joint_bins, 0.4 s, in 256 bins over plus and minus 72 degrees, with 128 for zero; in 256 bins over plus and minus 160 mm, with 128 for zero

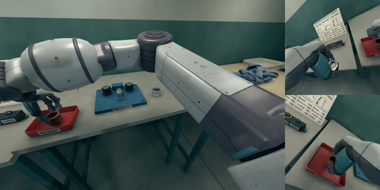R joints 138 12 -97 98 -116 90 -78, 763 150 61, 0 0 -100, 97 -26 0, 48, tips 22 23 153, 30 91 155, 6 93 155. L joints 150 79 -95 121 74 -80 52, 670 406 170, 0 0 -100, -99 -17 0, 44, tips 22 -25 153, 30 -89 155, 6 -89 155. Torso joints 280. Camera 255 -45 398, 72 -42 -56, -51 -86 0

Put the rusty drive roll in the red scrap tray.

126 128 127 128 126 127 129 71 127 118 130 128 135 130 128 131 129 128 128 128 128 128 128 128 62 128 128 128 128 128 128 128 128 128 128
